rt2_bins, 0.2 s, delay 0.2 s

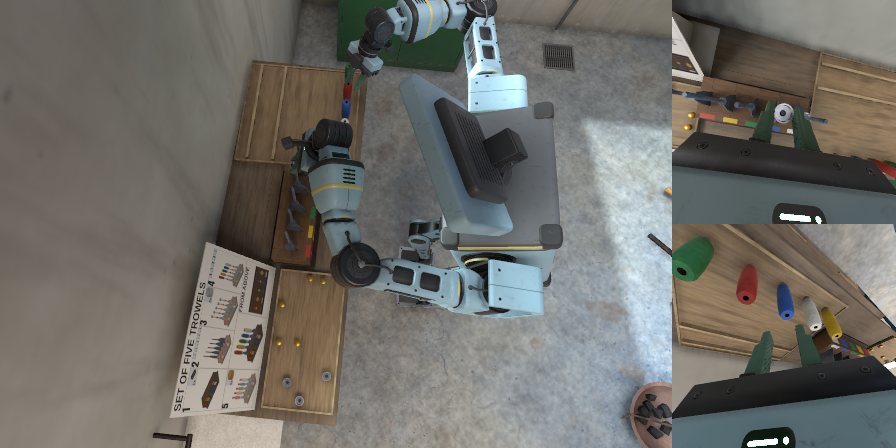R 436 -415 178, 29 30 -91, -72 69 0, 32. L 568 -57 273, 50 0 -87, 0 -100 0, 25. Base. Camera 425 428 1282, 1 -31 -95, -99 -11 2

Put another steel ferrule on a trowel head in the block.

0 128 128 128 128 128 128 180 128 128 122 128 128 128 255 128 128 128
